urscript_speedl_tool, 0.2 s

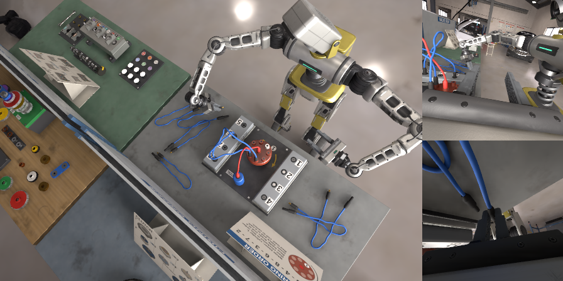R -197 1484 768, 54 83 11, -20 0 98, 10. L 255 1236 465, -67 -5 74, 74 1 67, 51. Base. Camera 1539, -15 92 35, 99 16 0

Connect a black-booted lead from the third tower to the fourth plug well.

speedl(in_tool([-0.059, -0.002, -0.106, -0.07, 0.09, -0.05]), a=5) # right
rq_move(255) # right
speedl(in_tool([0.000, 0.000, 0.000, 0.00, 0.00, 0.00]), a=5) # left
rq_move(138) # left
set_base([0.000, 0.000, 0.00])
